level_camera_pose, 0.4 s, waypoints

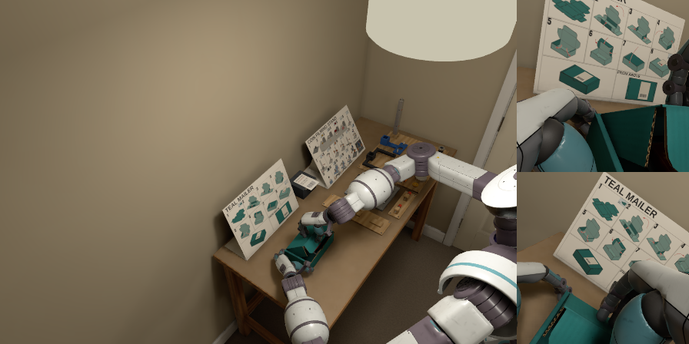R 120 1356 1076, -3 100 2, -80 -3 60, 37, tips 21 28 153, 29 84 154, 6 86 154. L 52 1468 1030, 46 67 58, 78 1 -63, 119, tips 22 20 148, 30 -133 151, 6 -130 154. Base. Camera 1493, -5 66 75, 100 8 0
R530839519497600502420497560037t500500500i500500500m500500500 L513867507546567558578501437119t500500500i500500500m500500500 B500500500

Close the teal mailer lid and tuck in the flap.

R530845519480597515423475558018t500506499i500498500m500498499 L513867508546567558578501437116t499476504i500525506m499515501
